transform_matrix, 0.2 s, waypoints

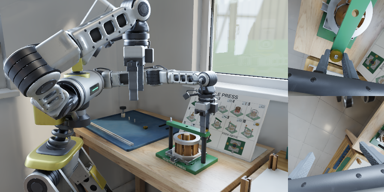R 330 -301 404, 0 0 -100, 0 100 0, 110. L 565 30 178, 0 1 -100, 53 85 0, 29. Base. Camera 421 -933 535, -11 97 -22, 99 11 -2
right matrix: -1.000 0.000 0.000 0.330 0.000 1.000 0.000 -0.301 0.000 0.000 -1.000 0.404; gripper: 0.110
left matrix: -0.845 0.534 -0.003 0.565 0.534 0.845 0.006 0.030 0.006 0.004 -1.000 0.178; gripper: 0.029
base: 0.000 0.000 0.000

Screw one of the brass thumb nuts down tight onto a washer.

left matrix: -0.834 0.553 -0.002 0.565 0.553 0.834 0.002 0.030 0.003 0.001 -1.000 0.177; gripper: 0.000
